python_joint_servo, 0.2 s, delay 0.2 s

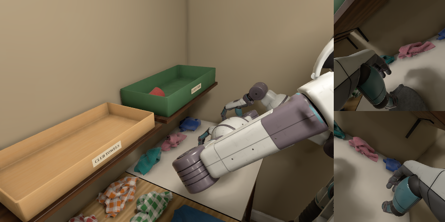R joints -1 15 7 129 16 -82 4, 500 -297 907, 5 0 -100, 100 0 5, 40, tips 21 28 153, 30 88 155, 6 88 155. L joints 56 23 -95 119 -2 -113 108, 491 -25 883, 27 11 -96, -88 -37 -29, 65, tips 21 -15 153, 30 -101 155, 6 -101 155. Torso joints 569. Base. Camera 81 824 1518, 57 -71 -41, -79 -61 -5
right.servo_j([-0.012, 0.260, 0.125, 2.249, 0.272, -1.428, 0.072])
right.gripper.move(0.040)
right.move_thumb(0.021, 0.028, 0.153)
right.move_index(0.030, 0.088, 0.155)
right.move_middle(0.006, 0.088, 0.155)
left.servo_j([0.983, 0.409, -1.655, 2.069, -0.041, -1.980, 1.891])
left.gripper.move(0.065)
left.move_thumb(0.021, -0.015, 0.153)
left.move_index(0.030, -0.101, 0.155)
left.move_middle(0.006, -0.101, 0.155)
torso.move(0.569)
base.move(0.000, 0.000, 0.000)

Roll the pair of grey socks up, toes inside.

right.servo_j([-0.013, 0.260, 0.125, 2.250, 0.272, -1.428, 0.072])
right.move_thumb(0.022, 0.029, 0.153)
left.servo_j([0.883, 0.366, -1.630, 2.068, -0.200, -2.012, 1.813])
left.gripper.move(0.075)
left.move_thumb(0.021, -0.010, 0.153)
left.move_index(0.030, -0.106, 0.155)
left.move_middle(0.006, -0.105, 0.155)
